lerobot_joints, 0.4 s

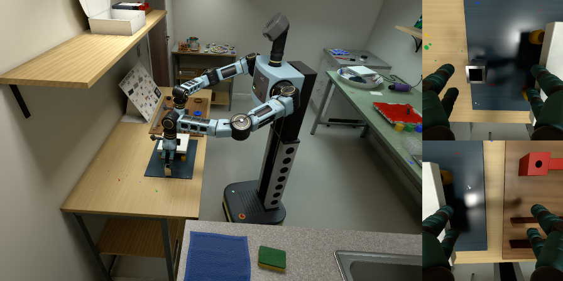R joints 68 10 -68 67 -123 95 -25, 564 -48 87, 9 -5 -99, -26 -97 2, 99, tips 19 -58 131, 19 57 131, -19 58 131, -19 -58 131. L joints 72 24 -66 52 -115 86 -80, 636 223 86, 10 -1 -99, -25 -97 -2, 99, tips 19 57 131, 19 -57 131, -19 -58 131, -19 57 131. Torso joints 791. Base. Camera 648 1140 886, -19 -77 -60, -98 21 4
{"right_j1.pos": 68.0, "right_j2.pos": 10.2, "right_j3.pos": -68.2, "right_j4.pos": 67.0, "right_j5.pos": -123.1, "right_j6.pos": 95.2, "right_j7.pos": -24.8, "right_grip.pos": 89, "right_thumb_x.pos": 18.6, "right_thumb_y.pos": -58.0, "right_thumb_z.pos": 131.0, "right_index_x.pos": 18.6, "right_index_y.pos": 57.5, "right_index_z.pos": 131.0, "right_middle_x.pos": -18.6, "right_middle_y.pos": 57.8, "right_middle_z.pos": 131.2, "right_ring_x.pos": -18.6, "right_ring_y.pos": -57.8, "right_ring_z.pos": 130.9, "left_j1.pos": 71.8, "left_j2.pos": 24.2, "left_j3.pos": -66.5, "left_j4.pos": 52.5, "left_j5.pos": -115.0, "left_j6.pos": 86.3, "left_j7.pos": -80.3, "left_grip.pos": 88, "left_thumb_x.pos": 18.6, "left_thumb_y.pos": 57.4, "left_thumb_z.pos": 131.3, "left_index_x.pos": 18.6, "left_index_y.pos": -57.4, "left_index_z.pos": 131.1, "left_middle_x.pos": -18.6, "left_middle_y.pos": -57.5, "left_middle_z.pos": 131.0, "left_ring_x.pos": -18.6, "left_ring_y.pos": 57.4, "left_ring_z.pos": 131.5, "t1.pos": 791.0, "forward.pos": 0.0, "left.pos": 0.0, "turn_left.pos": 0.0}

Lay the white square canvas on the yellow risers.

{"right_j1.pos": 68.4, "right_j2.pos": 8.8, "right_j3.pos": -68.3, "right_j4.pos": 65.3, "right_j5.pos": -123.2, "right_j6.pos": 94.3, "right_j7.pos": -25.2, "right_grip.pos": 95, "right_thumb_x.pos": 18.6, "right_thumb_y.pos": -65.1, "right_thumb_z.pos": 129.0, "right_index_x.pos": 18.6, "right_index_y.pos": 57.6, "right_index_z.pos": 131.2, "right_middle_x.pos": -18.6, "right_middle_y.pos": 58.1, "right_middle_z.pos": 130.9, "right_ring_x.pos": -18.6, "right_ring_y.pos": -64.9, "right_ring_z.pos": 128.5, "left_j1.pos": 72.1, "left_j2.pos": 24.0, "left_j3.pos": -66.5, "left_j4.pos": 51.5, "left_j5.pos": -114.9, "left_j6.pos": 85.9, "left_j7.pos": -81.1, "left_grip.pos": 95, "left_thumb_x.pos": 18.6, "left_thumb_y.pos": 65.3, "left_thumb_z.pos": 128.3, "left_index_x.pos": 18.6, "left_index_y.pos": -57.8, "left_index_z.pos": 131.0, "left_middle_x.pos": -18.6, "left_middle_y.pos": -57.8, "left_middle_z.pos": 131.0, "left_ring_x.pos": -18.6, "left_ring_y.pos": 66.3, "left_ring_z.pos": 128.5, "t1.pos": 791.1, "forward.pos": 0.0, "left.pos": 0.1, "turn_left.pos": 0.0}
